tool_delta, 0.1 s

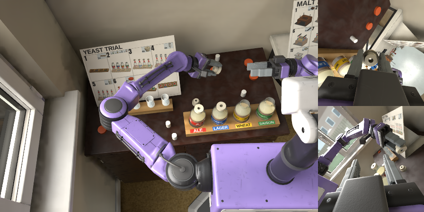R 260 914 621, -100 0 2, 1 57 82, 56. L 133 999 695, 77 60 22, 48 -77 42, 36. Base. Camera 1193, -10 88 47, 99 11 0

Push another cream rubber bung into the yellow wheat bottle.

R500500500 L452522478474488482491
